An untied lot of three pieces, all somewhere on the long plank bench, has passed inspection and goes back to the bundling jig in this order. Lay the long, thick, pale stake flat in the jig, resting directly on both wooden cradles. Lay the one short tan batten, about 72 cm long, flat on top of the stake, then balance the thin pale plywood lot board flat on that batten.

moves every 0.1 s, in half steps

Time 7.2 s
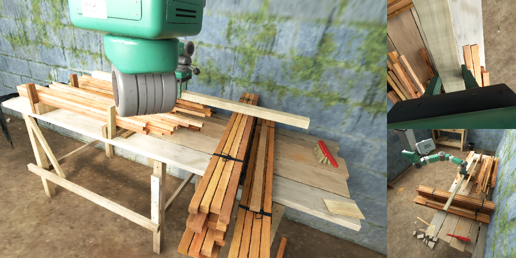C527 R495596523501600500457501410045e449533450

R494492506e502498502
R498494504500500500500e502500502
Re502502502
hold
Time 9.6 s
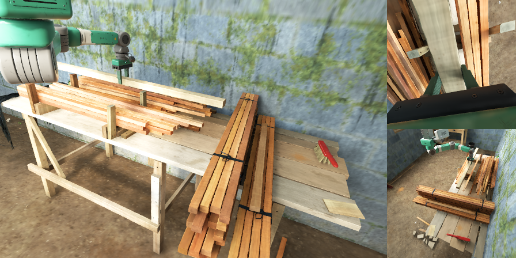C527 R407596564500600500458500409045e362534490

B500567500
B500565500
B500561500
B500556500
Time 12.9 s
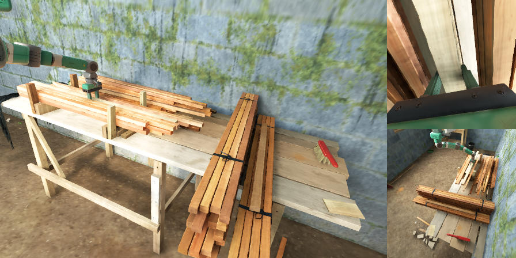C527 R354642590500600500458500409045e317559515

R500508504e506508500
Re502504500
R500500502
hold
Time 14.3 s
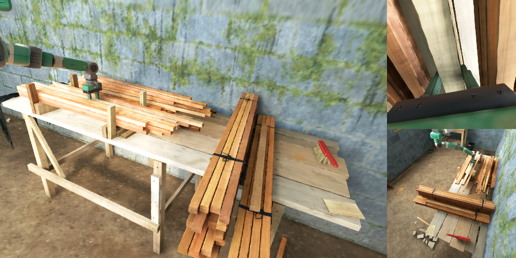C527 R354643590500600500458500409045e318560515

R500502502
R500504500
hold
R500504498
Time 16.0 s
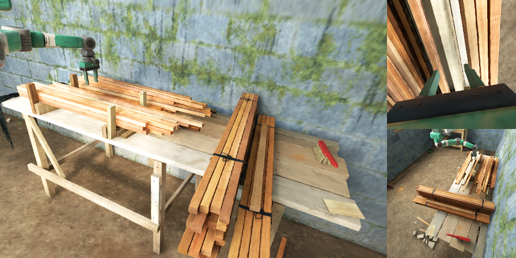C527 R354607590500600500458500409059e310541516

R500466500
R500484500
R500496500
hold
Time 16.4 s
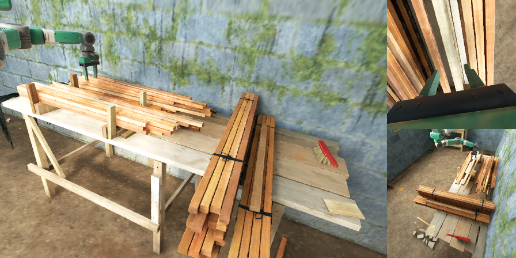C527 R354603590500600500458500409059e310539516

hold
R500500500
B500498500
B500493500
B500485500
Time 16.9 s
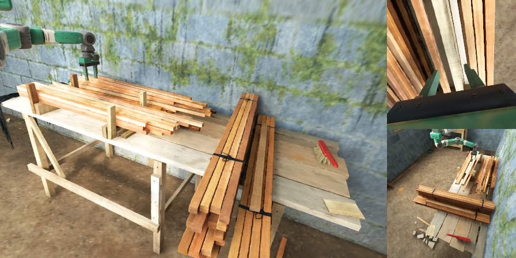C527 R355603590500600500458500409059e311539515

B500477500
B500470500
B500463500
B500457501
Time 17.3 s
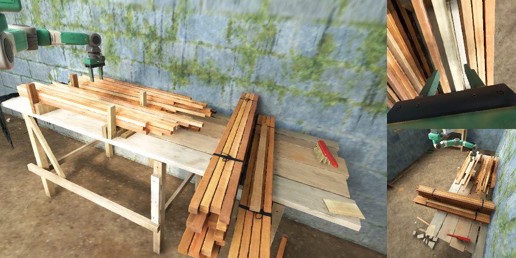C527 R366603584500600500458500409059e323539510

B500451501
B500446500
B500441500
B500438501
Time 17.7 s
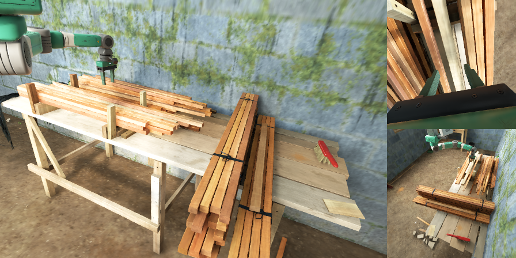C527 R387603575500600500458500409059e344539500

B500434501
B499431500
B499430500
B500429501
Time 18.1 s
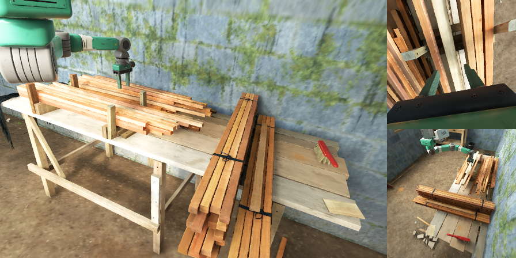C527 R414603562500600500458500409059e370539487

B500429501
B500430500
B500432500
B499434501
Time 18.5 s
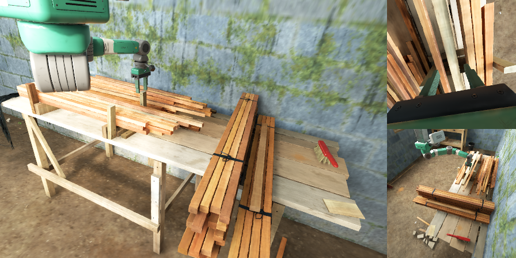C527 R442603549500600500458500409059e398539474

B499437501
B500440500
B500445500
B499450501
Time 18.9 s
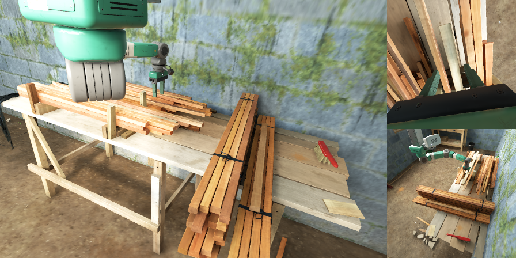C527 R466603538500600500458500409059e422539463

B500455501
B500462500
B499469500
B500476500
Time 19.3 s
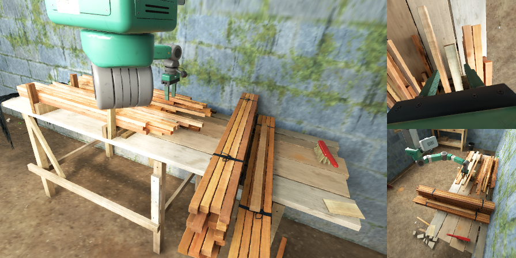C527 R481603530500600500458500409059e438539456

B500483500
B500490500
hold
hold
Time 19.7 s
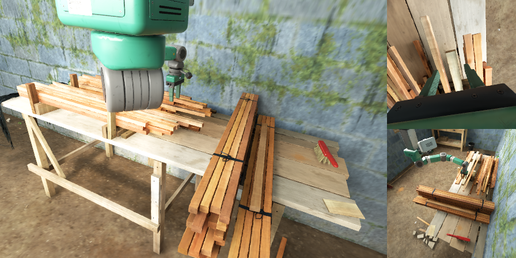C527 R486603528500600500458500409059e442539454

hold
hold
hold
hold
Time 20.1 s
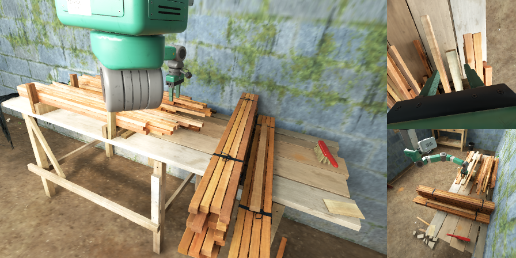C527 R486603529500600500458500409059e442539454

R506500496500502500507
R516500492500506500500
R532500483500512500500
R547500475500518500500
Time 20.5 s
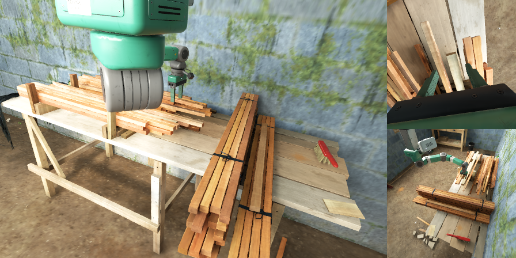C527 R490603526500600500453500412066e442539454

R565500464500526500500
R579500456500532500500e514496506
R593498449500536500500e524494507
R598498445500538500500e530496509
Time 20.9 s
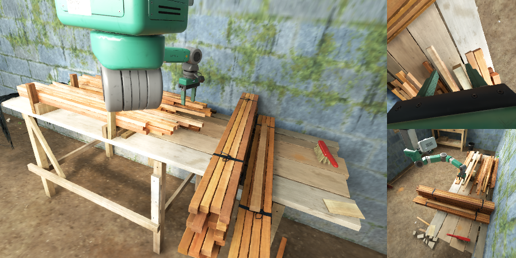C527 R506603517500600500435500424066e445539455

R602500443498540500500e538500511
R600500441498540500500e544500511
R602500443500540500500e550500510
R602498443500540498500e554500510
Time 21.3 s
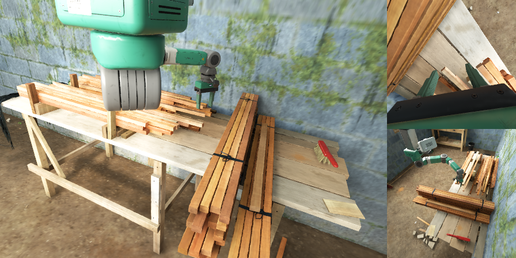C527 R527603506499600500416500445066e454539457

R602498443500540498500e560498508
R602498443500540500500e566502508
R602500443500538500500e570502506
R602500443498540500500e574502502
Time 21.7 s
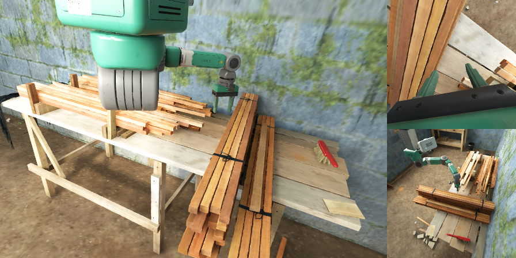C527 R547602494500600500404500470066e467539458

R602500443498540500500e578500498
R602500443500540500500e580500496
R602498443500540498500e582500492
R602500443500540498500e586502485
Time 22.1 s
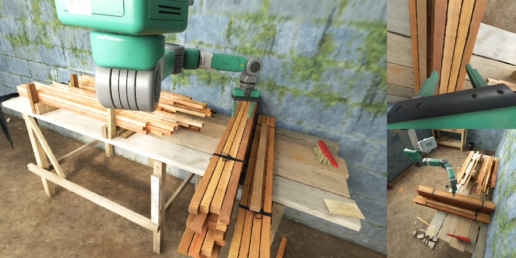C527 R568602483500600500400500498066e484539457

R600500443500538500500e588502483
R598504443500538500500e589506475
R589520449500534500500e583512473
R575544458500530498500
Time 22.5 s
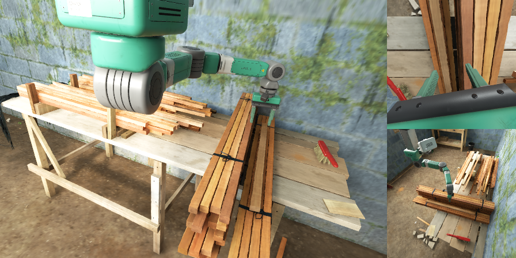C527 R587605472499600499403499523066e502540453

R553572470502522498500
R535592481502514500500
R520596489500508500500e527546481
R508586496
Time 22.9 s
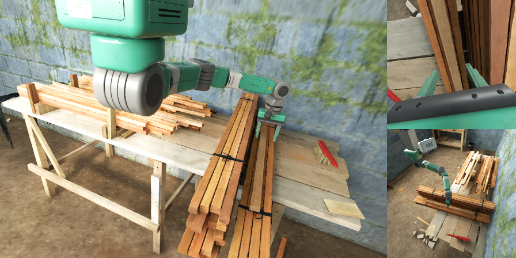C527 R594622469499600499406500533066e511549448

R500564500
R498542500
R500520500
hold
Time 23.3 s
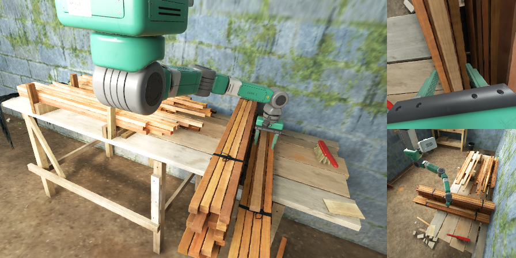C527 R594630469500600500405500533066e512554447

hold
hold
R500510500
R500524500
R500546500
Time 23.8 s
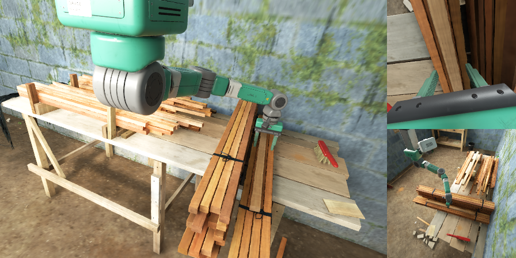C527 R594633469500600500405500533066e512555446

R500558500
R498554500
R498536500502500498500
R500518500
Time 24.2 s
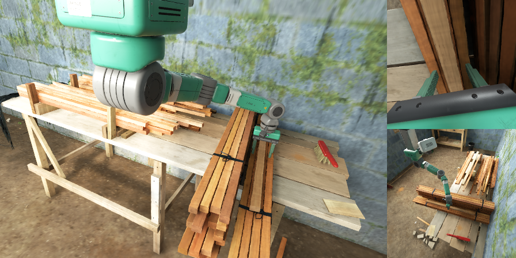C527 R593642469500600500406500533066e513561444

hold
hold
R500500500500500500460
R500500500500498500460
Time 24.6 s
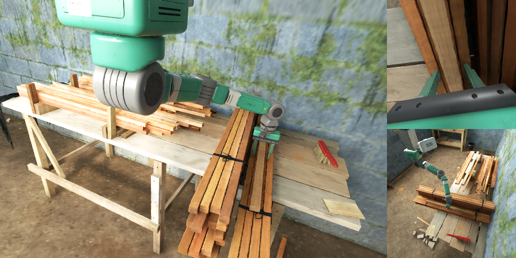C527 R594643469500600500405500533047e513561444

R500500500500498500460e504492500
R500498500500500500464
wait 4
R500498502
hold
hold
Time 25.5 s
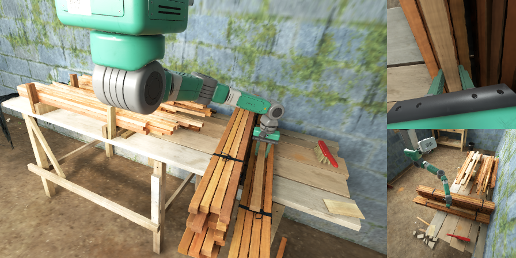C527 R593643469500600500405500532034e514560444

hold
R502486500
R502472500
R500450502
R500428502
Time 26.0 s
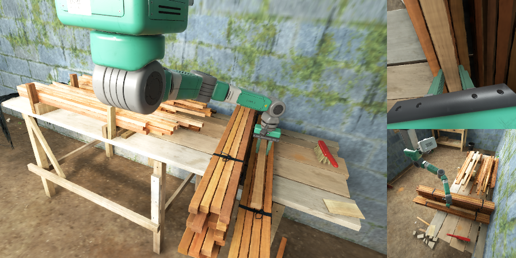C527 R594638469500600500405500532034e513558446

R500402502
R502388500e493440518
R498384502500498502500e490436514
R490386506500496502500e484440512
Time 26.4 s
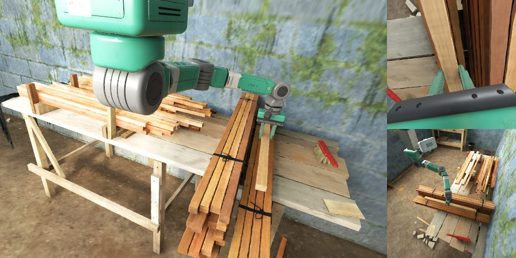C527 R593618469500600500405500532034e510548449

R476400515500492500500e472446517
R461422523500486500500e459454521
R439450534500478500500
R421470544500470500500
